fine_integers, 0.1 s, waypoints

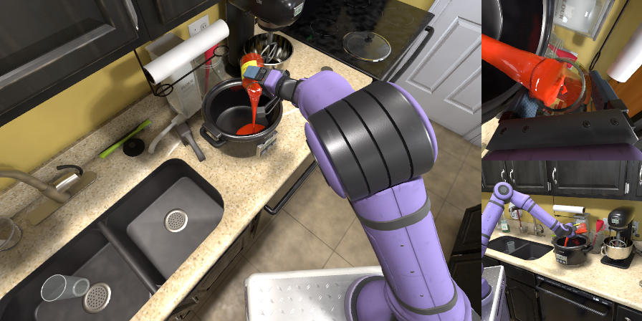R 902 228 1180, 66 69 -30, -13 50 86, 81. Camera 321 307 1708, 48 -2 -88, -5 -100 0
90239,22790,117980,3247,20708,12644,8146

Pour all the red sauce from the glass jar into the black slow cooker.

89934,22921,118202,2689,20451,12471,7137
